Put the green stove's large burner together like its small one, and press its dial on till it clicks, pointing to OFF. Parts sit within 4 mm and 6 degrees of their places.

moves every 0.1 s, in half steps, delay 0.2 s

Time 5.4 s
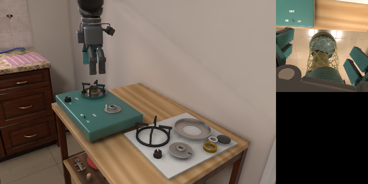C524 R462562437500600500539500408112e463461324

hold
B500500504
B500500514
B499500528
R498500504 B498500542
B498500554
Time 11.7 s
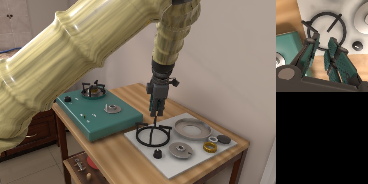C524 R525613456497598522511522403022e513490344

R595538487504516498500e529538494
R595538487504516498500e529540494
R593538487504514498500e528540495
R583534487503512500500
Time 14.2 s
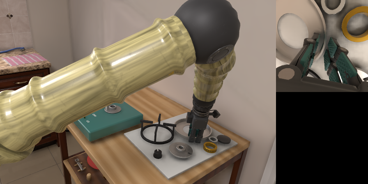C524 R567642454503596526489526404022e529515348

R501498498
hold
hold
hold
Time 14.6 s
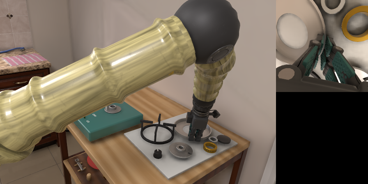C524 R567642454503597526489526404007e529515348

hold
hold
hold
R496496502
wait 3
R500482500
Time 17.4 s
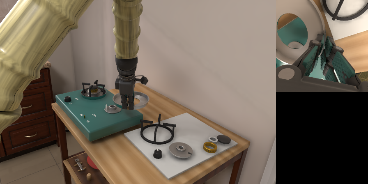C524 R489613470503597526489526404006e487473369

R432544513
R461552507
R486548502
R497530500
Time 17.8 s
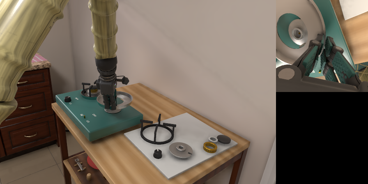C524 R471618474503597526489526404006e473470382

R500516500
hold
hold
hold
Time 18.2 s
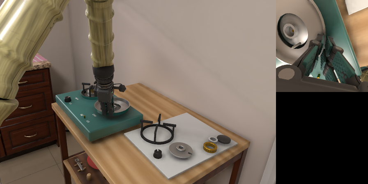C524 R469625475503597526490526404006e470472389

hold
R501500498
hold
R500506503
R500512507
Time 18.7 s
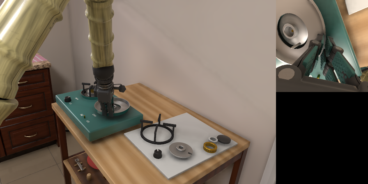C524 R469626475503597526490526404006e470472389

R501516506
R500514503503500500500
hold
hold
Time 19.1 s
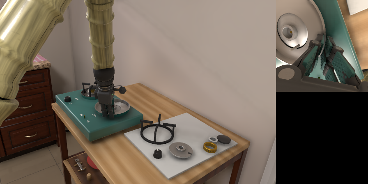C524 R469628475503597526490526404006e470474392

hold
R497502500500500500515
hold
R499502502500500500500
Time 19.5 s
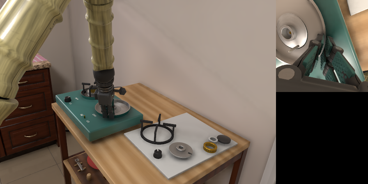C524 R469629475503596527490527404006e469474392

hold
hold
R501498498e509502494
hold
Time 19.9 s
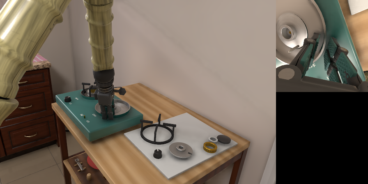C524 R469629476503596526489527404022e469474393

hold
hold
hold
R498500499
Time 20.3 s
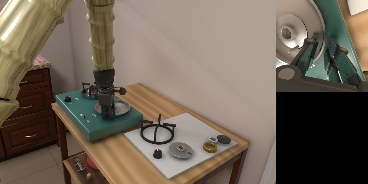C524 R469629475503596527490527404022e471474392

hold
R500502497
hold
hold
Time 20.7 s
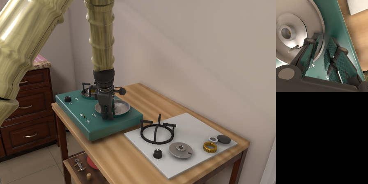C524 R469629475503596527489527404022e470474392

hold
R501470491
R509444480500494500534
R535448468497472500500e576496414
R562472458494450501500e611524409
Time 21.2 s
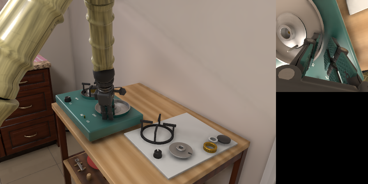C524 R469629475503596526490527404022e471473390

R577494461492438501500e615542415
R574504464493434500500e614560422
R565504468494432498500e612570425
R563502466494434498500e600572431
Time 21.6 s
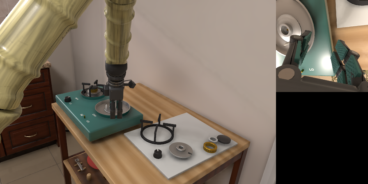C524 R478620467496597524514524404056e490476371

R563506466493434495500e583570441
R560506471493434495500
R557502475496434495500
R556502473496434495500
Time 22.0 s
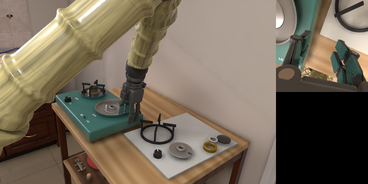C524 R495621459487598514565519426056e512491355

R557502472496434495500e536544469
R557504472497434493500e532542472
R557504472499434492500e525534471
R555504475500434493500e523532475
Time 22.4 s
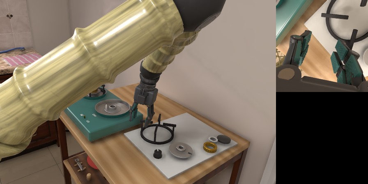C524 R508621453486599504593514466056e522502347

R555502475500434493500e521530473
R559502473500434493500e519528469
R561504472502434494500e517528466
R564504469502432494500e518530461
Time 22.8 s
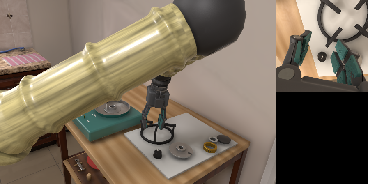C524 R519622447490600499599510509056e527510340

R566502469502434494500e517530456
R569502468503436495500
R568506467505440496500
R562510471505450496500
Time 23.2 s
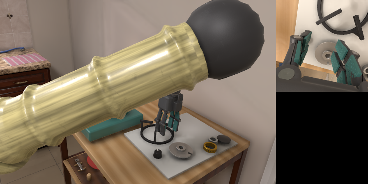C524 R535623440497600497579505561056e531517331

R541514480502466497500
R520516489501480498500
R504512498501490498500
hold
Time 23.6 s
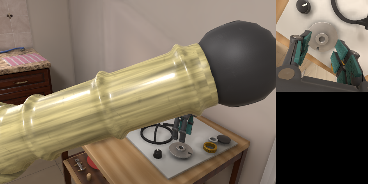C524 R547624434499600499553501585056e534523323

hold
hold
hold
hold
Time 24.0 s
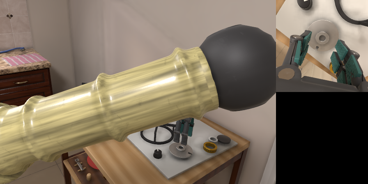C524 R549627433500600500548500588056e534523322

R499498502
R498498503
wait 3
R499524502e506514509
R498546503e508520516
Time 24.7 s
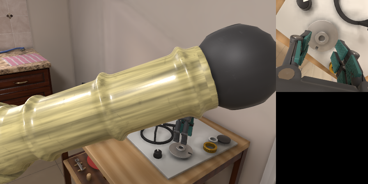C524 R549626433500600500548500588056e534523323

R498552503e508520516
R499542502e506516512
R498530499e504512508
R498520499e503508507
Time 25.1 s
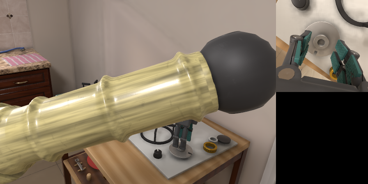C524 R549634434500600499548501588056e536526325

R500510500e502504504
R499502502e500502503
Re499498502
R497498500500500500467
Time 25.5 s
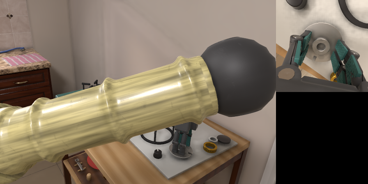C524 R549639434500600500548500588056e536528327

hold
R498500499
hold
hold
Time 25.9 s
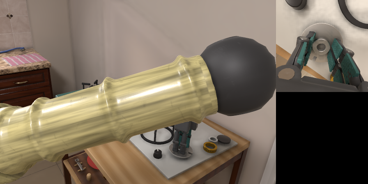C524 R548639434500600500548500588035e536528327

hold
R500482500
R499462502498502499500e496488492
R487436511498510499500e492478494
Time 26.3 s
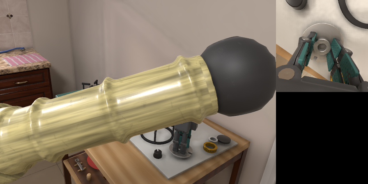C524 R548639434500600500548500588035e536528327

R472424522500520500500
R449430540500532500500
R431450556500542500500
R421470566498550499500e476454569
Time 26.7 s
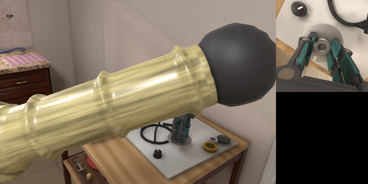C524 R545626437500600500557500582035e534523326

R418480567500554500500e476462576
R418486567500556500500e470460580
R419488565500560500500e464458582
R418488567500562500500e459458581
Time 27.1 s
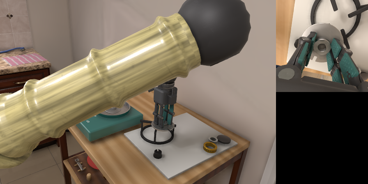C524 R528619451500600499584500554035e529513340

R414486569501564498500e453458584
R417486569503564500500
R418488567502564501500
R418486567500562500500e439464582
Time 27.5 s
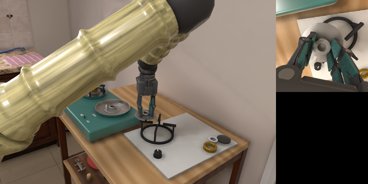C524 R509617466501600499599499510035e520503359

R417488569501560498500e435466581
R417488569501558498500e432470579
R418486567500554500500e430474575
R422490565502548501500e433480570
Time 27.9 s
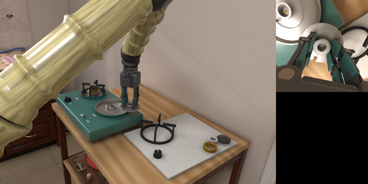C524 R491615481501600499593499464035e506495377

R427496561503542500500e436486565
R443510545501528498500e453498555
R462524529500516500500e471508541
R484524513502508501500
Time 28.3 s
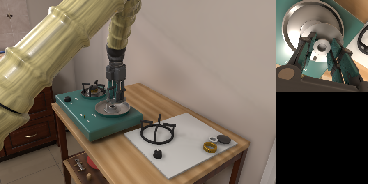C524 R477614493500600499578499437035e491491393

R496516502
hold
hold
R500500500
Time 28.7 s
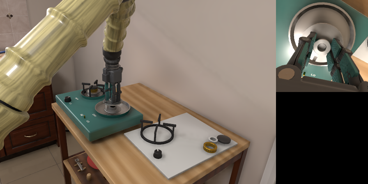C524 R471618497500600500573499431035e487492399

hold
R501500498
R501498498
R501498498
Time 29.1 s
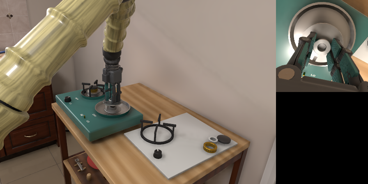C524 R472618497500600500573499431035e487492400

R502498497
hold
hold
hold
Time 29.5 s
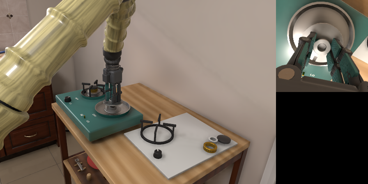C524 R472618497500600500573499431035e487492399

R497510500500502500500
R496520499
R497524500
R497520500
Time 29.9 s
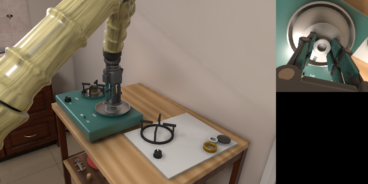C524 R472620497500600500572500431035e487492399

R498516499
R500512500
R500506500
R497504500
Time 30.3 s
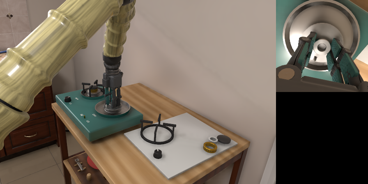C524 R472624497500600500572500431035e487494402

hold
hold
R499504502498500499521
hold
hold
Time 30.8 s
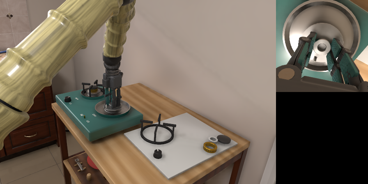C524 R472624497500600500572500431035e487494402

hold
R498502499
R500502497
hold
hold
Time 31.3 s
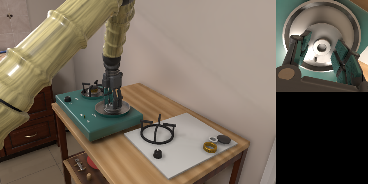C524 R471625497501600500572499431056e487494402

R504472498e509492484
R512446494500500500520
R539448479500502500500
R569474461
R587496457499502502500e548504446
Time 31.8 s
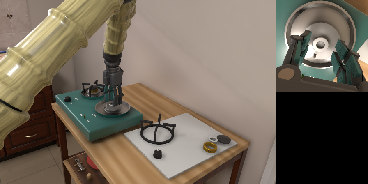C524 R473619496501600500572499431056e488492399

R593506456499504502500e553512447
R592512453500504500500e549514449
R590510453501504498500e543510450
R591510452500504500500e542512451
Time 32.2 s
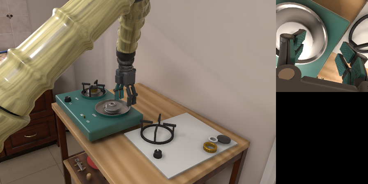C524 R490617487500600499570500429076e497492388

R592510453498504499500e538514453
R592512453498506499500e537516455
R590512453e535516454
R590510453500504500500e534518456
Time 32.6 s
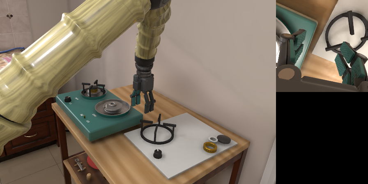C524 R510619477500600500568500427076e507495376

R590510453500506500500e533520457
R591510454e533520457
R591512454500504497500e531522460
R592512453500504497500e529524459
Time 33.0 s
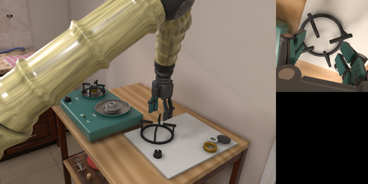C524 R531621466499600500565500424076e514499366

R590510453498504499500e528526461
R592510453500504500500
R591510454501504498500
R590510453500504497500e523528467
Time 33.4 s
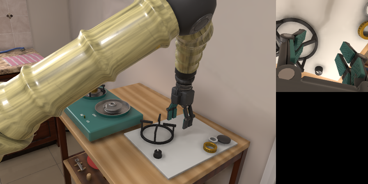C524 R551624456500600499563500423076e521505357

R587510454498504499500
R579512461500504500500
R564514469
R539518479
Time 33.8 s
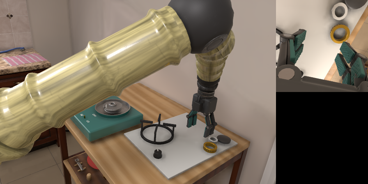C524 R571626446500600499561500421076e527511350

R516518492
R504510498500502497500
hold
hold
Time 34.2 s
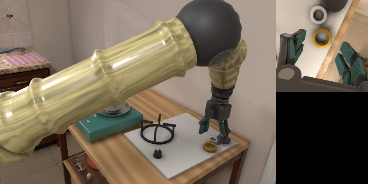C524 R581630441499600500560500420076e529516348

hold
hold
R498500503
R498510503
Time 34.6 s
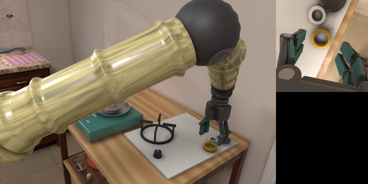C524 R581631440500600499559499420076e529515348

R498532503e508520506
R499546502
R500546500
R497534500
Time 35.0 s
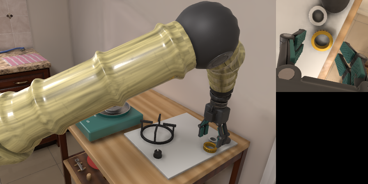C524 R581634441500600499559499420076e530517349

R497524498
R498514499
R499506502
hold
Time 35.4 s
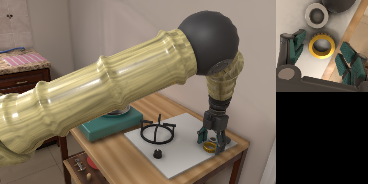C524 R581642441500600499559499420076e531521351

R498498499
R498498499500500500465
R497498500
R500498500
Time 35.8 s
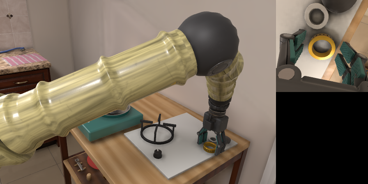C524 R581643441500600499559499420076e531521352

R500498500
hold
hold
hold
hold
